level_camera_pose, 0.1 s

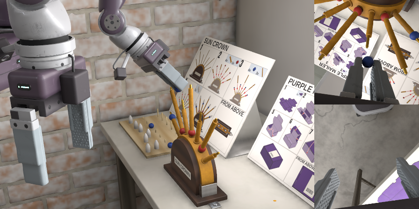R -138 243 502, 0 100 0, 38 0 92, 94. L 38 314 1020, 68 73 1, -34 31 89, 17. Base. Camera 1317, -2 34 94, 100 5 0
R466561376500600500538500592094 L510578505568573501466531589017 B500500500

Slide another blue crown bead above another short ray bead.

L511581503569573500467531589012
